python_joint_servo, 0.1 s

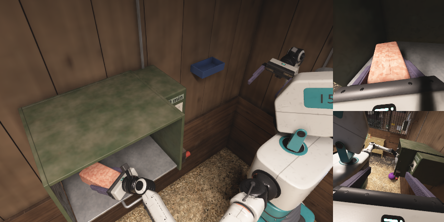R joints 78 38 -7 105 -52 96 -8, 321 -124 346, -6 93 -35, 100 8 4, 128. L joints 73 102 -75 107 -140 38 60, 518 645 70, 81 41 -42, 44 -90 -1, 90. Torso joints 366. Camera -87 728 917, 62 -45 -65, -59 -81 0
right.servo_j([1.355, 0.665, -0.123, 1.826, -0.908, 1.681, -0.142])
right.gripper.move(0.128)
left.servo_j([1.266, 1.783, -1.315, 1.873, -2.439, 0.656, 1.047])
left.gripper.move(0.090)
torso.move(0.366)

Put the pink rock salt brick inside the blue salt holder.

right.servo_j([1.349, 0.670, -0.115, 1.831, -0.903, 1.681, -0.142])
left.servo_j([1.271, 1.792, -1.311, 1.888, -2.455, 0.658, 1.060])
left.gripper.move(0.080)
